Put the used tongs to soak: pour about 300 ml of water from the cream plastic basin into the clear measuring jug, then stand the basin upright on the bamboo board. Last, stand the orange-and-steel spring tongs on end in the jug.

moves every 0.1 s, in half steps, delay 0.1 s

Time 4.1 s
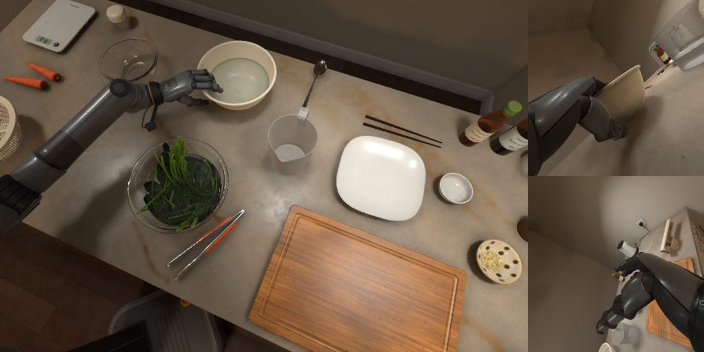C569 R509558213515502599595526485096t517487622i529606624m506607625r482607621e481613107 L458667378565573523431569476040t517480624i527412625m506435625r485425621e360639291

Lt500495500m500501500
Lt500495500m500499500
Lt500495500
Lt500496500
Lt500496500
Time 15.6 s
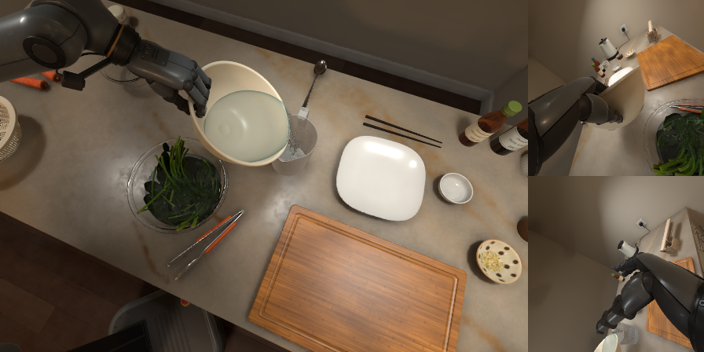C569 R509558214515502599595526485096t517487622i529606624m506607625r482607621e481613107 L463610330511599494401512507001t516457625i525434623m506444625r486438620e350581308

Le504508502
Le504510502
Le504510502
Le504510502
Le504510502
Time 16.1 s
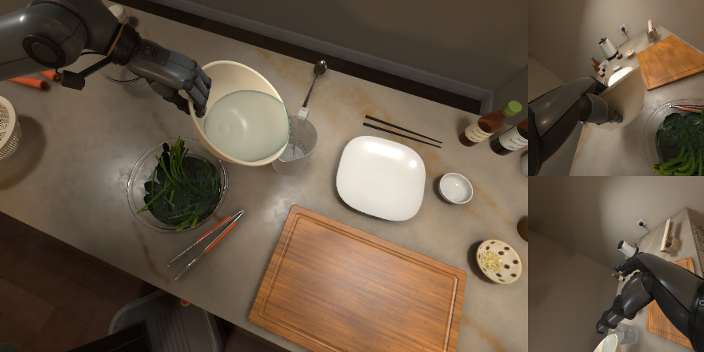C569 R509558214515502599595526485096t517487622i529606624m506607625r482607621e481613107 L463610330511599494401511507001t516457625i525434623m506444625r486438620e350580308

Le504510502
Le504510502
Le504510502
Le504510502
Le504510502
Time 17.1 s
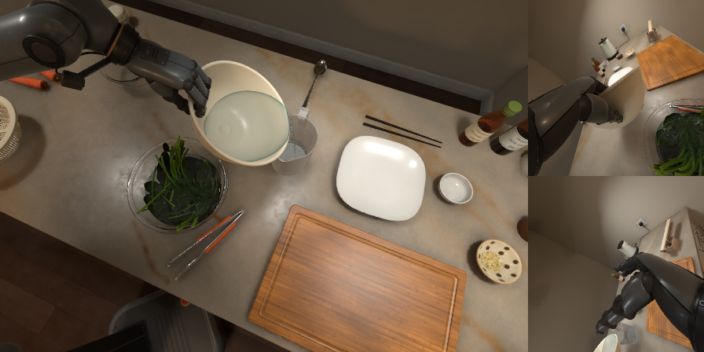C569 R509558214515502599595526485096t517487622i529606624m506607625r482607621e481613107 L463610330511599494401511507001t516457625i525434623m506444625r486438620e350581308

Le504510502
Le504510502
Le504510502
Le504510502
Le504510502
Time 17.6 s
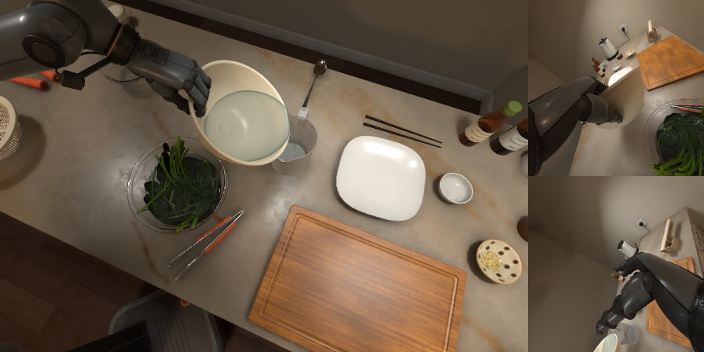C569 R509558214515502599595526485096t517487622i529606624m506607625r482607621e481613107 L463610330511599494401511507001t516457625i525434622m506444625r486438620e350581308

Le504510502
Le504510502
Le504510502
Le505510504
Le505510504
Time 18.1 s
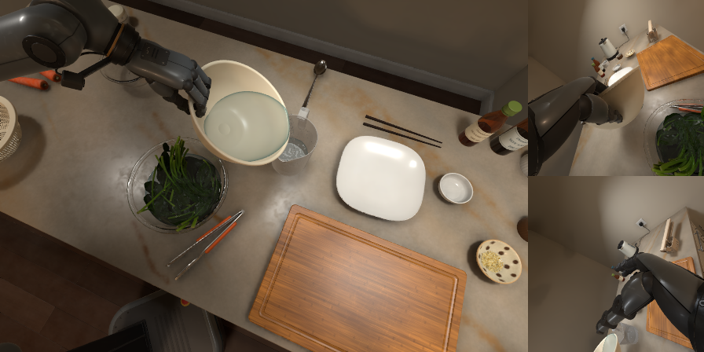C569 R509558214515502599595526485096t517487622i529606624m506607625r482607621e481613107 L463610330511599494401512507001t516457624i525434622m506444625r486438620e350581308

Le505510504
Le505510504
Le505510504
Le505510504
Le505510504
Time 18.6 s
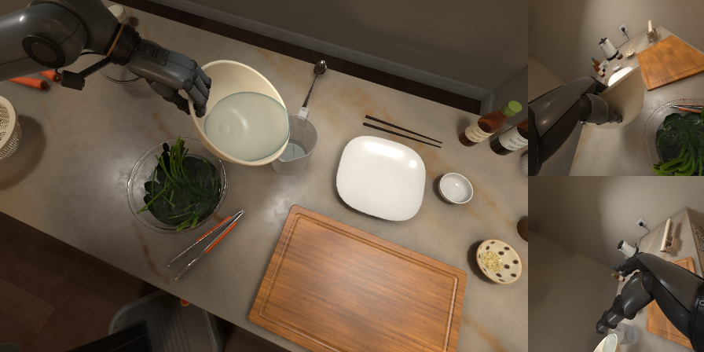C569 R509558214515502599595526485096t517487622i529606624m506607625r482607621e481613107 L463610330511599494401512507001t516457624i525434622m506444625r486438620e350581308

Le505510504
Le505510504
Le505510504
Le505510504
Le505510504
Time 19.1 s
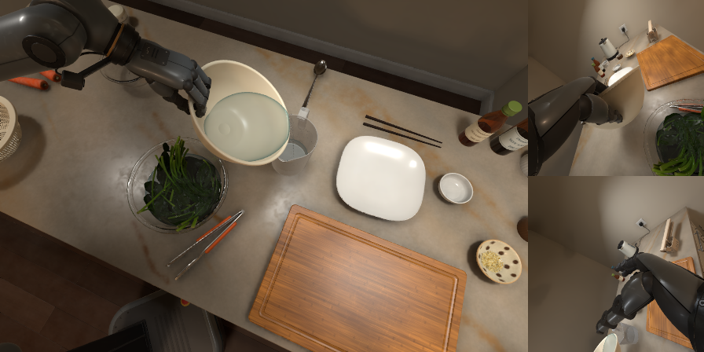C569 R509558214515502599595526485096t517487622i529606624m506607625r482607621e481613107 L463610330511599494401512507001t516457624i525434622m506444625r486438620e350581308

Le505510504
Le505510504
Le505510504
Le505510504
Le505510504
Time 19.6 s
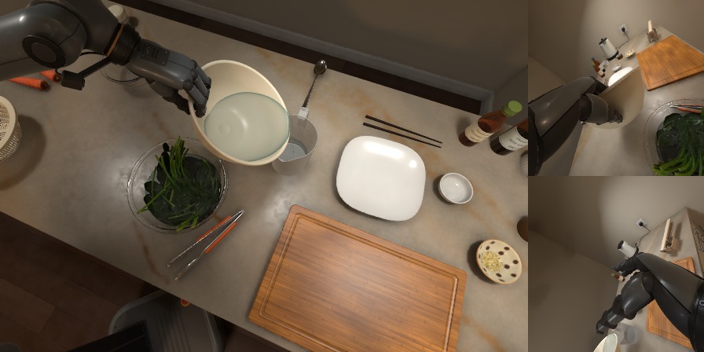C569 R509558214515502599595526485096t517487622i529606624m506607625r482607621e481613107 L463610330511599494401512507001t516457624i525434622m506444625r486438620e350581308

Le505510504
Le505510504
Le505510504
Le505510504
Le505510504
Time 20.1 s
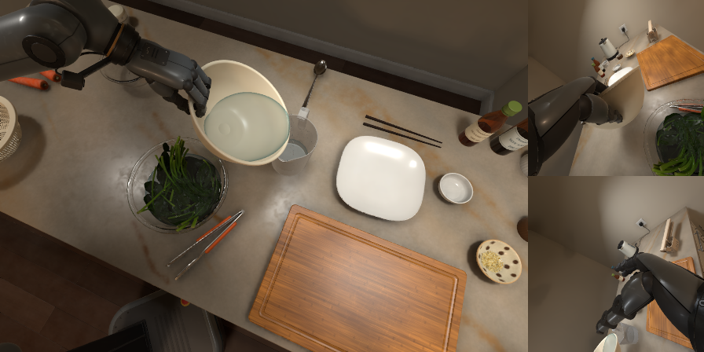C569 R509558214515502599595526485096t517487622i529606624m506607625r482607621e481613107 L463610330511599494401512507001t516457624i525434622m506444625r486438620e350581308

Le505510504
Lt506466484m500513492e505510504
Le505510504
Le505510504
Le505510504
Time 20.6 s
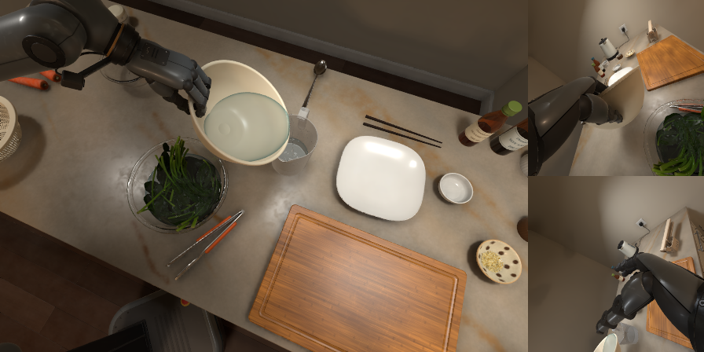C569 R509558214515502599595526485096t517487622i529606624m506607625r482607621e481613107 L463610330511599494401512507001t516457625i525434622m506444625r486438620e350581308

Le502512503
L498494497499500493500e502516503
L496496498500500490500e497530502
L493498498500500487500
L492502496499500483500
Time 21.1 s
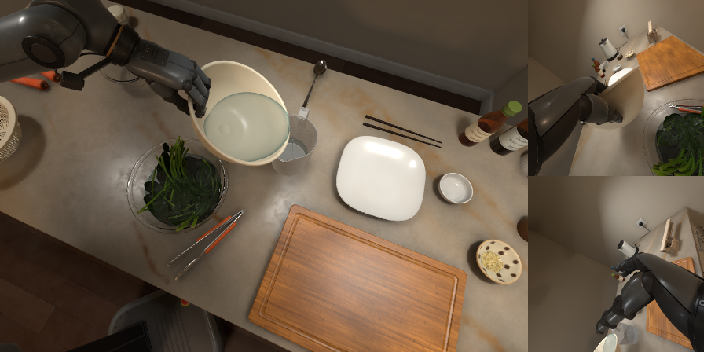C569 R510558214515502599595526485096t517487622i529606624m506607625r482607621e481612107 L462610330513599494401513507001t516457625i525434622m506444625r486438620e349584308

L490504497501500482500
L489504499500500480500
L489504499500500477500
L490508497500500477500
L495508494500500477500
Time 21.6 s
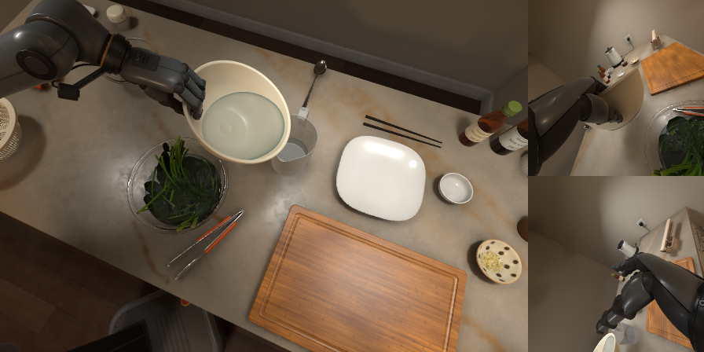C569 R509558214515502599595526485096t517487622i529606624m506607625r482607621e481613107 L460614330526596493404527507001t516457625i525434622m506444625r486438620e343596305

L503504488500502477500
L513498477499504476500
L525494468499508476500
L537490456499512473500
L550486446498514474500
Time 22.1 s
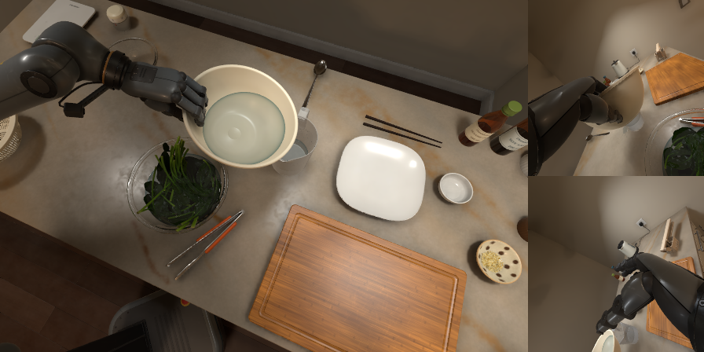C569 R509558214515502599595526485096t517487622i529606624m506607625r482607621e481612107 L465615325541591491410542512001t516457625i525434622m506445625r486438620e343605303

L559484439498516474500
L564486433497516477500e538504516
L566488431497516480500e545500518
L566490431498518481500e556512517
L568492432498518484500e565520515
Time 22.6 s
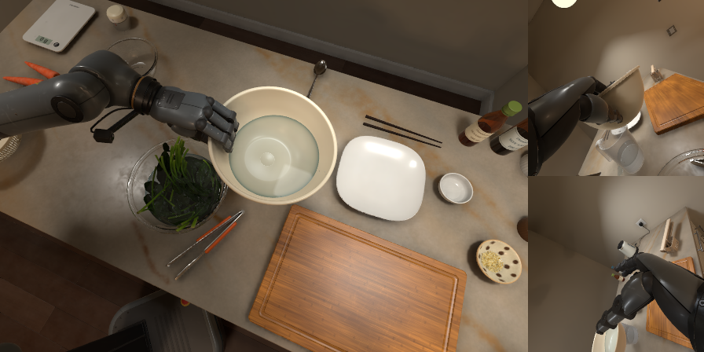C569 R509558213515502599595526485096t517487622i529606624m506607625r482607621e481613107 L483613308553583483421556524001t516457625i525434622m506445625r486438620e354606308

L568496432496518485500e570526512
L567498430497518487500e576530507
L567500430497516487500e580534501
L567502430496516488500e583536496
L567506433497516490500e584538491
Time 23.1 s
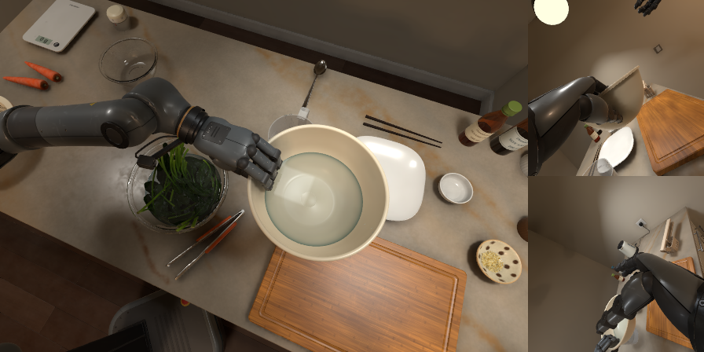C569 R509558214515502599595526485096t517487622i529606624m506607625r482607621e481613107 L502614290555579472430562535001t516457625i525434622m506445625r486438620e374611310

L565512434497516490500e586538484
L564520435497516490500t506465483m500510495e584538478
L562528437497516492500e582536472
L561534438498516494500e578534467
L559540439498514494500e577532463
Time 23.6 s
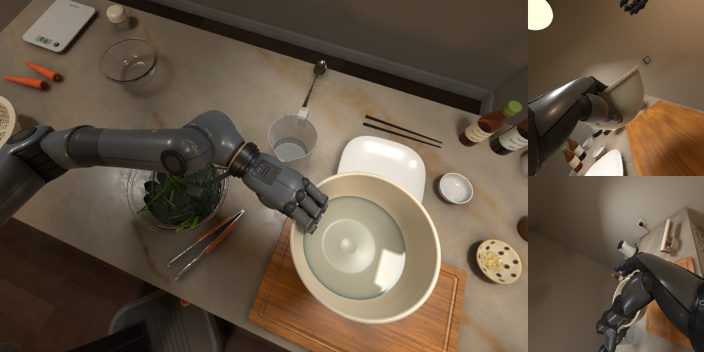C569 R509558213515502599595526485096t517487622i529606624m506607625r482607621e481613107 L520621273552577463438564545001t516457625i525434622m506444625r486438620e396619305

L559544442498514494500e572528459
L555544444498514494500e570524456
L548544450498512494500e561524455
L540546457498510494500e555520457
L531548465498508494500e545518460
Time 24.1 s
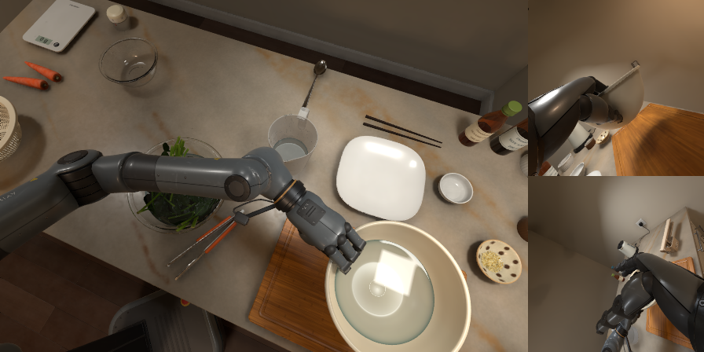C569 R510558213515502599595526485096t517487622i529606624m506607625r482607621e481613107 L536634258547577457445564553001t516457625i525434622m506444625r486438620e414624294

L525548473e535520463
L517550482498502497500e524522466
L509552488498502497500
L504548492
L502542496
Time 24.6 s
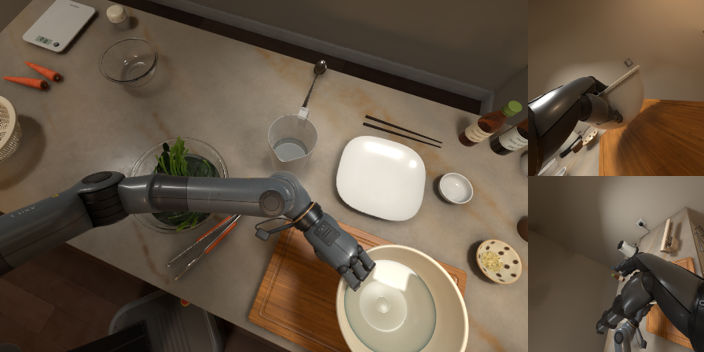C569 R510558213515502599595526485096t517487622i529606624m506607625r482607621e481613107 L542650252545577455447564556001t516457625i525434622m506444625r486438620e420629286

L500536497
L500530497496502495500
L500520497
L498512497
L496506498
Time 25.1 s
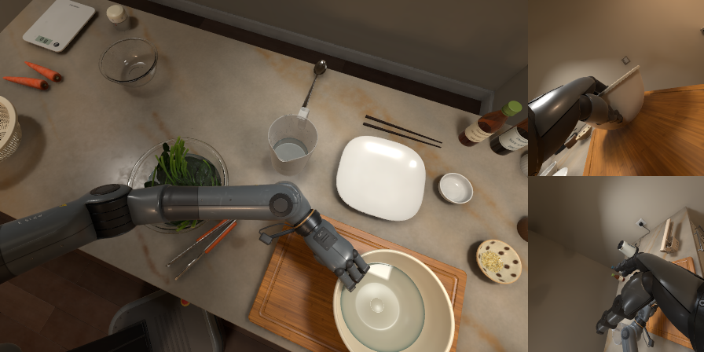C569 R510558213515502599595526485096t517487622i529606624m506607625r482607621e481613107 L543659251545577454448564556001t516457625i525434622m506444625r486438620e422631281

L497502500
L497496500
L497494500496500498500
hold
hold
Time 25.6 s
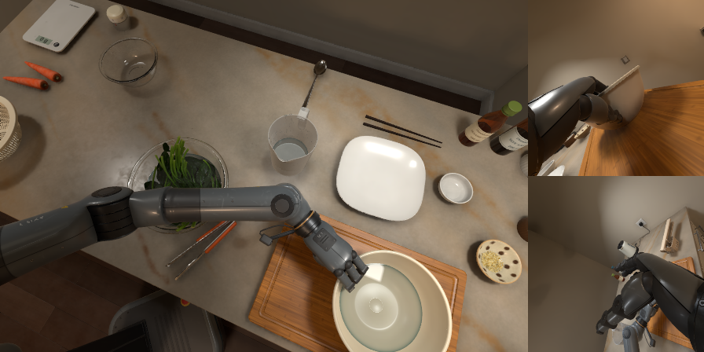C569 R510558213515502599595526485096t517487622i529606624m506607625r482607621e481613107 L543661251544577454447564556001t516457624i525434622m506444625r486438620e423631281

hold
hold
L496494501
hold
L496494501
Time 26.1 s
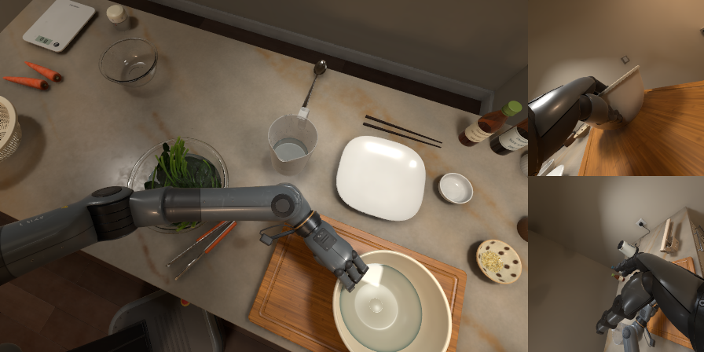C569 R510558213515502599595526485096t517487622i529606624m506607625r482607621e481613107 L543661251544577454447564556001t516457624i525434622m506444625r486438620e423631281

hold
hold
hold
hold
L497498500
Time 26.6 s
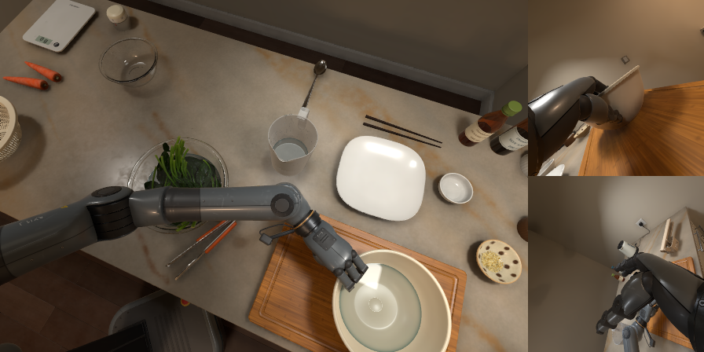C569 R510558213515502599595526485096t517487622i529606624m506607625r482607621e481613107 L542661252544577454447564555001t516457624i525434622m506444625r486438620e422631281

L497500500
L497504500
L497508500
L498496501
L498492501498500497500
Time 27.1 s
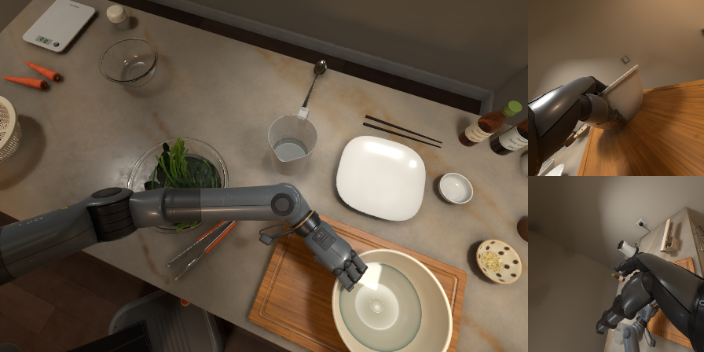C569 R509558213515502599595526485096t517487622i529606624m506607625r482607621e481613107 L542662251545576453448565555000t516455624i525434622m506443625r486438620e423631280

hold
hold
L497494500
hold
L499498498500500500500r500501500
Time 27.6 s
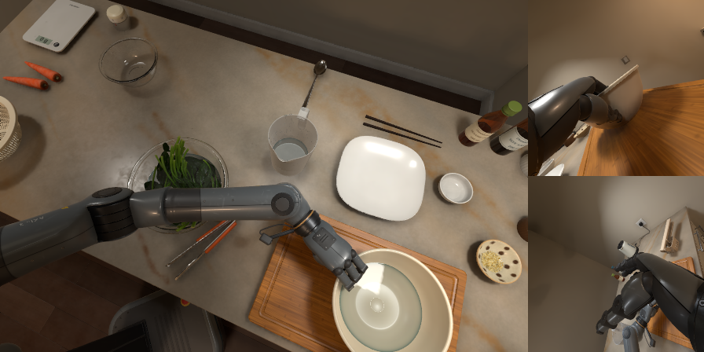C569 R509558213515502599595526485096t517487622i529606624m506607625r482607621e481613107 L543662252545576453447565555000t516455624i525434622m506443625r486438620e423631281

Lt504474488i500503500m500508496r500499500
L497498500t502496497i500499501m500497499r500495501
Lt501515500i500496502m500490499r499494501
Lt501520500i500495502m500491499r499492501
Lt501520499m500488500
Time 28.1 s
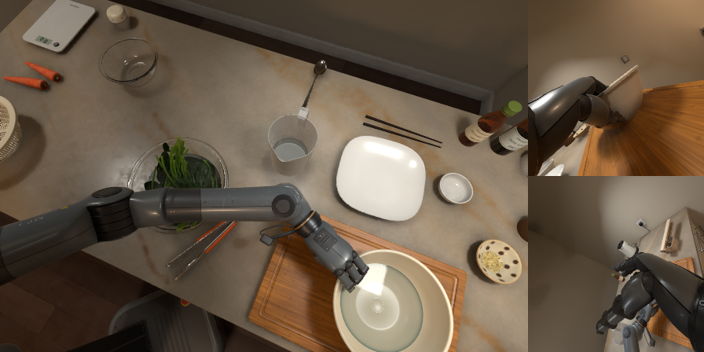C569 R509558213515502599595526485096t517487622i529606624m506607625r482607621e481613107 L543661251544577454447564556006t517458624i526432623m506440624r486434620e423630281

Lt500514499i500498501m500493500
Lt500506499
Lt499502500
hold
Li500502500
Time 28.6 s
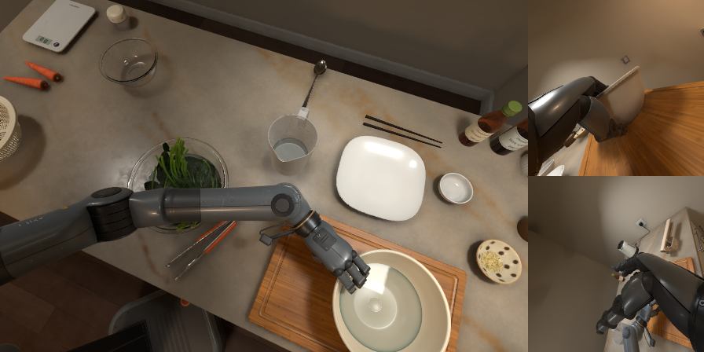C569 R509558213515502599595526485096t517487622i529606624m506607625r482607621e481613107 L543661251544576453447564555034t517478623i526426625m506429624r485429621e423631281

hold
Li500503499
Lt500502500i500501499m500499500r500498500
L495492504t500505500i500497499m500495500r500494500
L491478507i500495500
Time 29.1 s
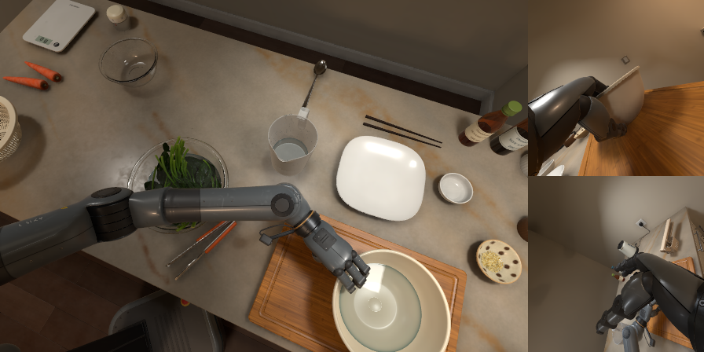C569 R509558213515502599595526485096t517487622i529606624m506607625r482607621e481613107 L542661251544576453447564555034t516479623i526428624m506428624r485428621e422631281

L487456510
L484440512r500499500
L483430513498500501500
L484430512
L483420513
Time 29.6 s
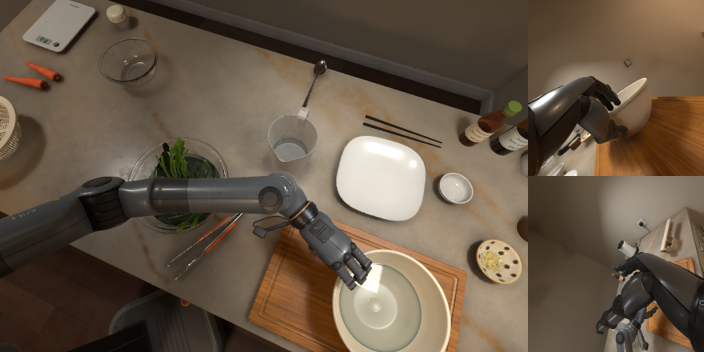C569 R509558213515502599595526485096t517487622i529606624m506607625r482607621e481613107 L539647255544576453446564555043t516483623i526423625m506424624r485423621e418628288

L478406517501502502500e485464539
L455432527508508517500
L427482539514516535500
L411524549518520546500
L408542554521520550500
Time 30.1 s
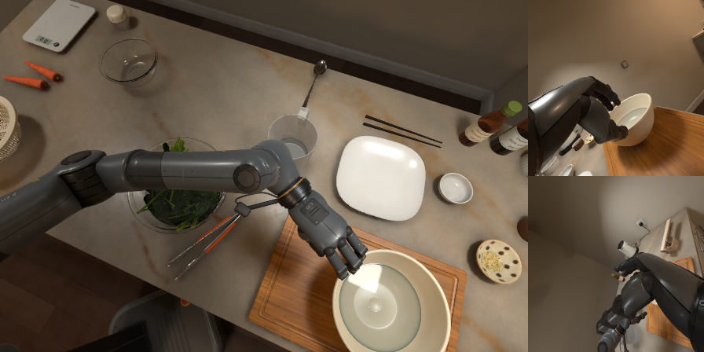C569 R509558213515502599595526485096t517487622i529606624m506607625r482607621e481613107 L526633262528586457441551563043t516483623i526423625m506424624r485423621e412618299

L409550556521518550500
L410550557519514551500
L418544551516510546500
L430536544514508537500e489476516
L449528535511506527500
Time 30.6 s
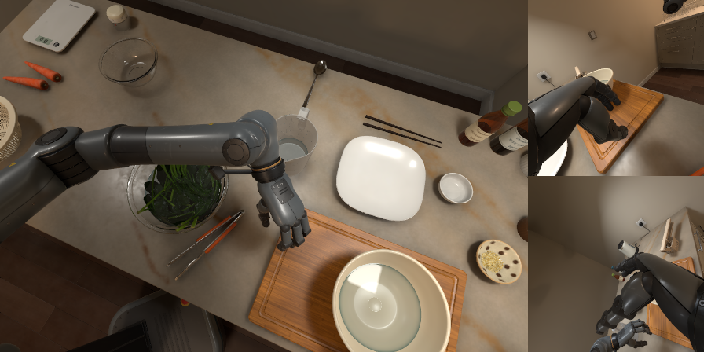C569 R509558213515502599595526485096t517487622i529606624m506607625r482607621e481613107 L501645277483594471435512575043t516483623i526423625m506424624r485423621e407611305

L466518524508504519500
L481510512504502512500
L492504503
hold
hold
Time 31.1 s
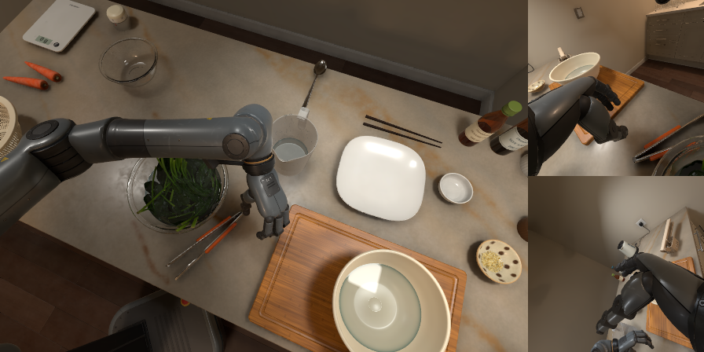C569 R509558213515502599595526485096t517487622i529606624m506607625r482607621e481613107 L494648282471593476436500576043t516483623i526423625m506424624r485423621e406609306

hold
hold
hold
L503502500
hold
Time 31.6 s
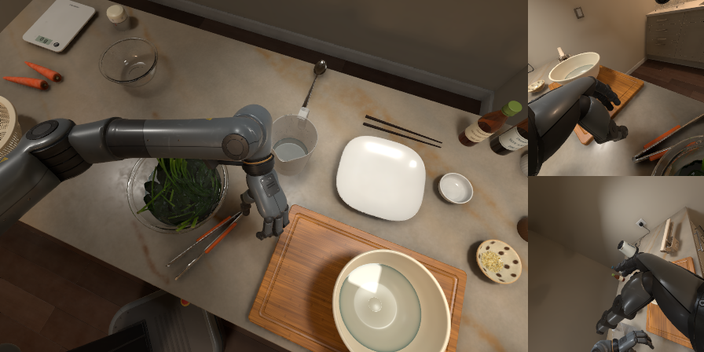C569 R509558213515502599595526485096t517487622i529606624m506607625r482607621e481613107 L494648282471593476436500576043t516483623i526423625m506424624r485423621e406609306

hold
hold
Lt500502501i500498501m500499501
Lt500509502i501490502m500493502r501508498
Lt500520501i502479501m500483502r502523485
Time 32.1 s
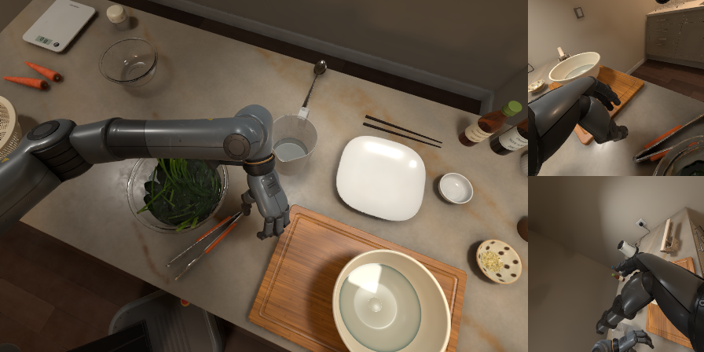C569 R509558213515502599595526485096t517487622i529606624m506607625r482607621e481613107 L494649282471593476436500576045t516484624i526422625m506423625r485423621e406609306

Lt501523499i502478499m500475500r502536462
Lt501521497i502481497m500477499r501527454
Lm500485498r500512463
Lr500502482
Lr500500493
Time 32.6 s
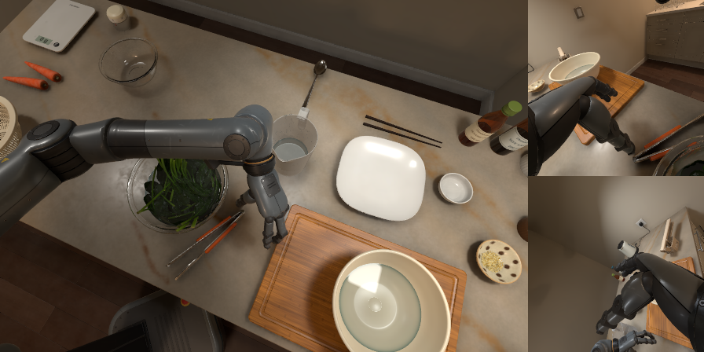C569 R509558213515502599595526485096t517487622i529606624m506607625r482607621e481613107 L494649282471593476436500576096t517511622i529396624m506394625r487460571e406609306

hold
L497508502
L492518506
L486532511500498500500
L481542515500496500500
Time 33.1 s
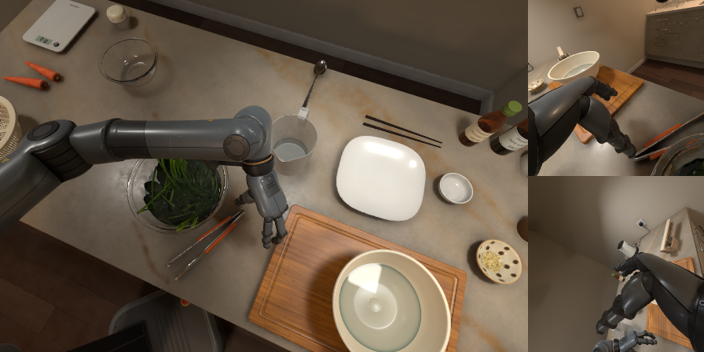C569 R509558213515502599595526485096t517487622i529606624m506607625r482607621e481613107 L493651283471593476435500576096t517513622i529396624m506393625r487460567e405611306

L476550511500496500500
L475550504
L476546498
L478540494
L479532493
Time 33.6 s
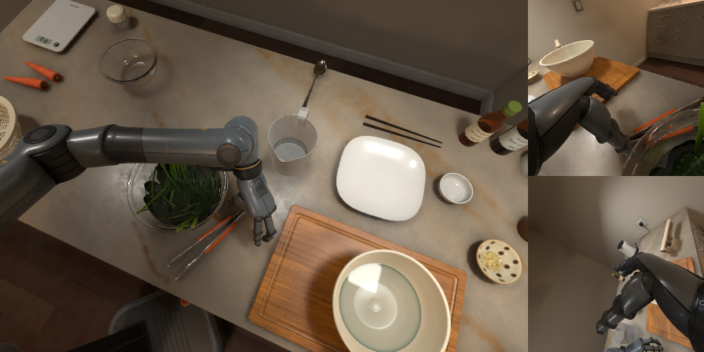C569 R509558213515502599595526485096t517487622i529606624m506607625r482607621e481613107 L487664284472593475434500575096t517513622i529396624m506393625r487460567e398616306

L481524489
L481520489500498500500
L481518489
L481516489
L484514489
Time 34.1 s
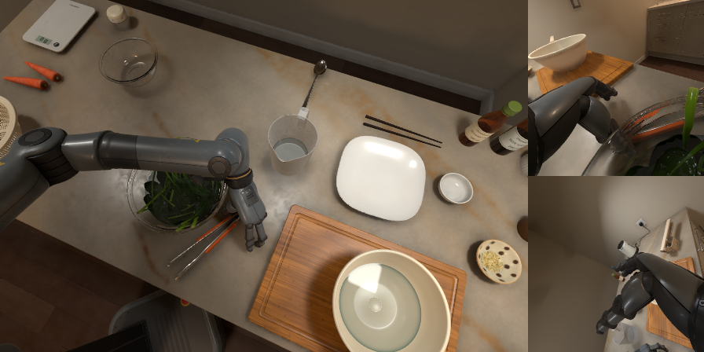C569 R509558213515502599595526485096t517487622i529606624m506607625r482607621e481613107 L482670282472593475433500575096t517513622i529396624m506393625r487460567e393618307

L489510493
hold
hold
hold
Lt500496501i500504501m500504500
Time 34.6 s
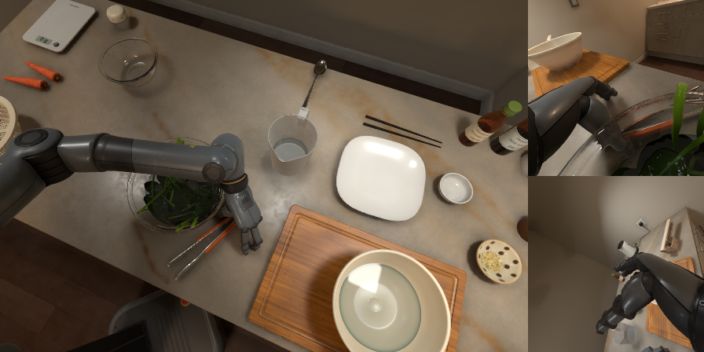C569 R509558213515502599595526485096t517487622i529606624m506607625r482607621e481613107 L480672281472593475433500575096t517513622i529396624m506393625r487460567e391618307

Li500505501m500505500
Lm500505500
Lt500494501i500501499m500505500
Lt500492501i500498498m500505500
Li500497498m500505500
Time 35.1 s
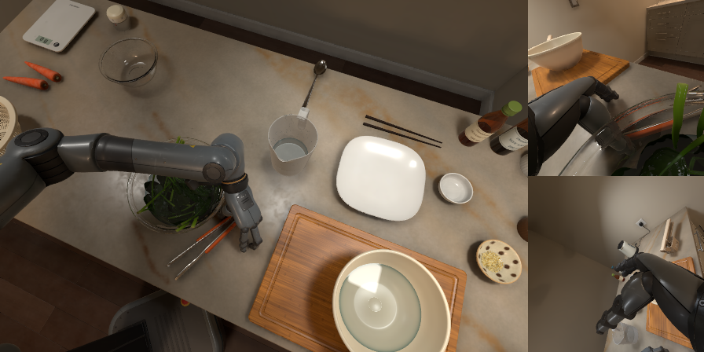C569 R509558213515502599595526485096t517487622i529606624m506607625r482607621e481613107 L480672281472593475434500575087t517506623i528405627m506399625r487460567e392618307

Lt499495500i500496498m500505500
Lt499496500i500496498m500505500
Lt500496500i500496498m500505500
Lt500496500i501492498m500505500
Lt500496500m500505500
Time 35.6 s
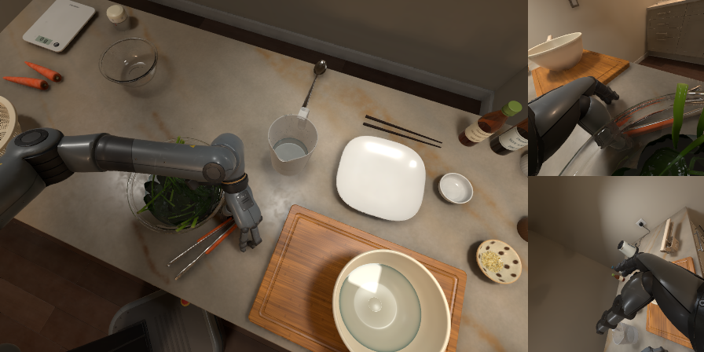C569 R509558213515502599595526485096t517487622i529606624m506607625r482607621e481613107 L480672281472593475434500575076t517499624i528406627m506406624r487460567e392618307

Lt500496500m500505500
Lt500496500m500505500
Lt500496500m500505500
Lt500496500m500505500
Lm500505500
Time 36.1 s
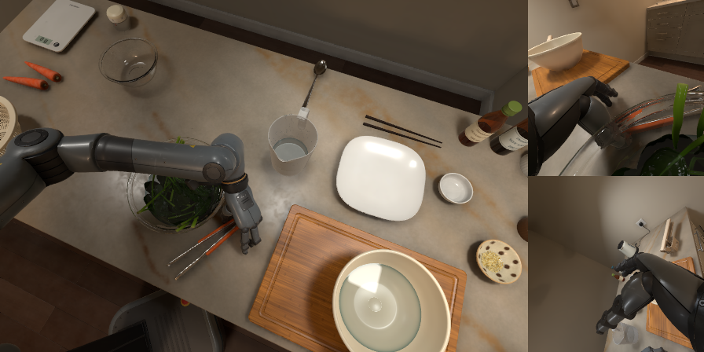C569 R509558213515502599595526485096t517487622i529606624m506607625r482607621e481613107 L480672281472593475434500575071t517493624i529398625m506413624r487460567e392618307

Lt500497500m500505500
Lt500497500m500505500
Lt500497500m500505500
Lt500497500m500505500
Lt500497500m500505500
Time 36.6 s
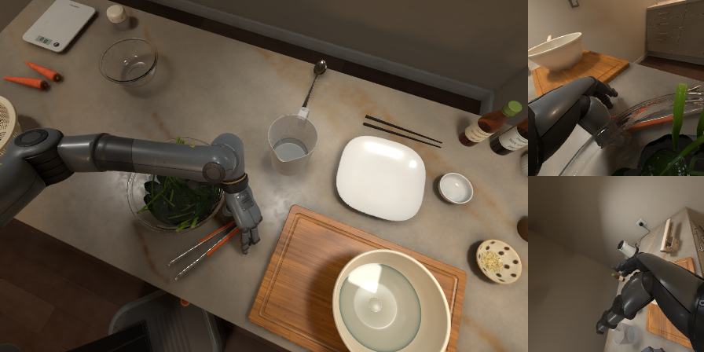C569 R509558213515502599595526485096t517487622i529606624m506607625r482607621e481613107 L480672281472593475434500575064t517489624i529398625m506419624r487460567e392618307

Lt500497500m500505500
Lt500497500m500505500
Lm500505500
Lt500497500m500505500
Lm500505500
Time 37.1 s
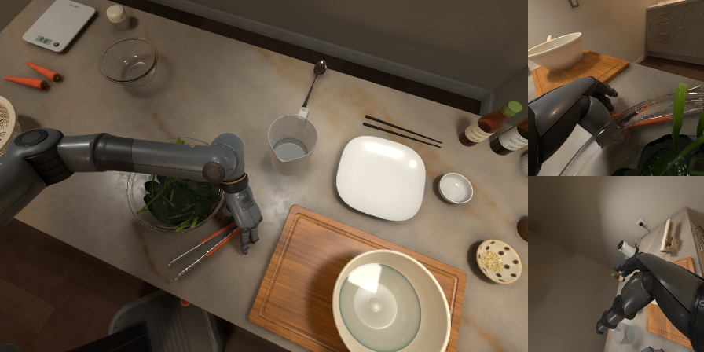C569 R509558213515502599595526485096t517487622i529606624m506607625r482607621e481613107 L480672281472593475434500575058t517486624i529398625m506426624r487460567e392618307

Lt500497500m500505500
Lm500505500
Lt500497500m500505500
Lm500505500
Lt500497500m500505500
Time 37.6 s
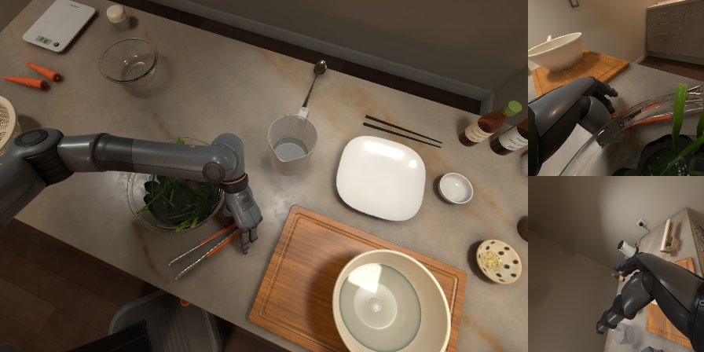C569 R509558213515502599595526485096t517487622i529606624m506607625r482607621e481613107 L480672281472593475434500575051t517483624i529398625m506433624r487460567e392618307

Lt500497500m500505500
Lt500501500m500501500
Lt501493499i500504501m500503499r500500499
Lt502481495i499510502m500508496r500500497
Lt503470491i499515503m500514494
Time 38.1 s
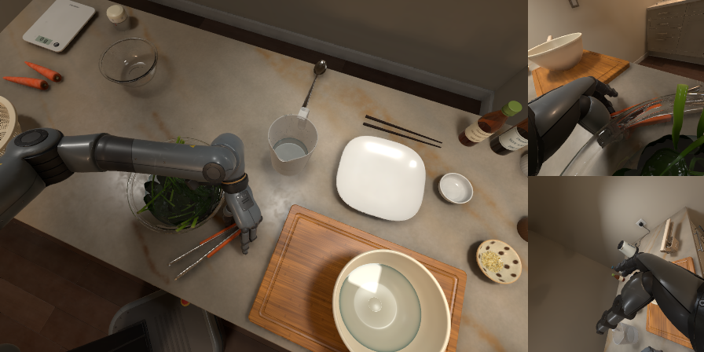C569 R509558213515502599595526485096t517487622i529606624m506607625r482607621e481613107 L480672281472593475434500575046t517481624i528400626m506435625r487460567e392618307

Li499513502m500515493r500500497
Lt500481494i499511500m500516493r500500497
Lt498484495m500518493r500500497
Li500504499r500500497
Lt498482494i500502499m500520492r500500497
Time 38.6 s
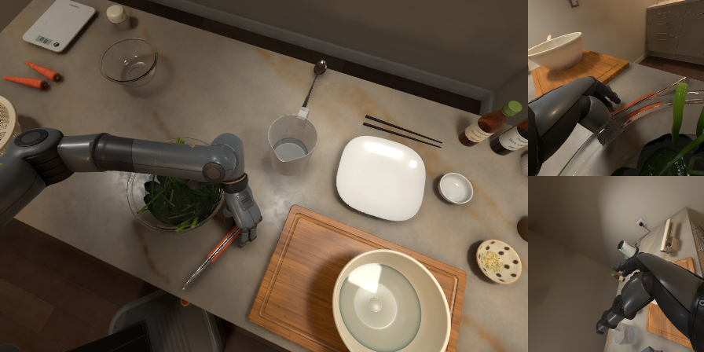C569 R509558213515502599595526485096t517487622i529606624m506607625r482607621e481613107 L480672281472593475434500575024t520469621i527418627m506437624r487460562e392618307

Lt497485496i500500499m500518493
Lt496492498i501495499m500515494r500499497
Lt496496499i501492499m500513495
Lt496495499m500512496r500499498
Lm500510496r500499499
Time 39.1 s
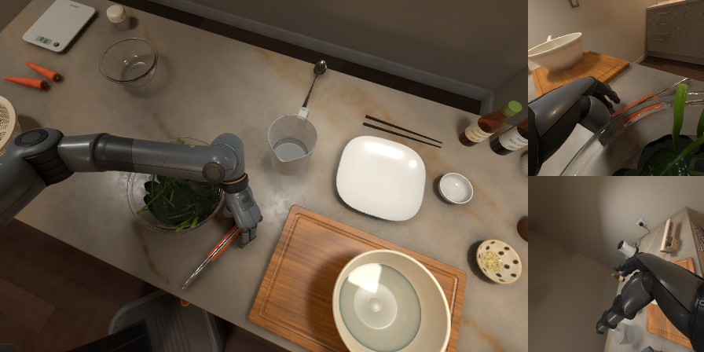C569 R509558213515502599595526485096t517487622i529606624m506607625r482607621e481613107 L480672281472593475434500575029t518473623i527414626m506440624r487459558e392618307

Lt497491498r500499499
Lt498487497i500502500m500511496r500499499
hold
Lt499487497
Lt499484496i500502500m500513495
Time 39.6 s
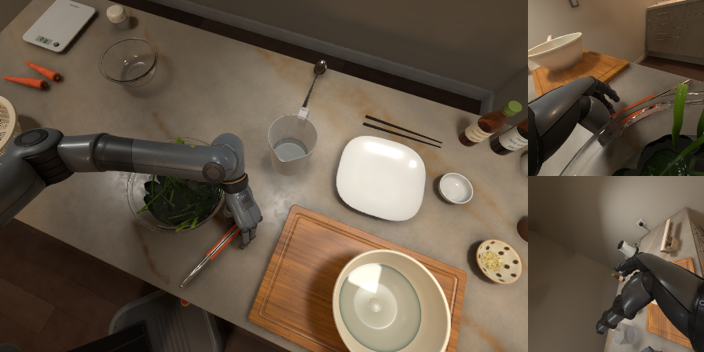C569 R509558213515502599595526485096t517487622i529606624m506607625r482607621e481613107 L480672281472593475433500575030t517473623i527414625m506440625r486457556e392618307

Lt500481495i500504500m500514494
L500502500t500478493i500505500m500516493
Lt500476492i500506500m500517492
L500504500t501473490i500506500m500519490
hold
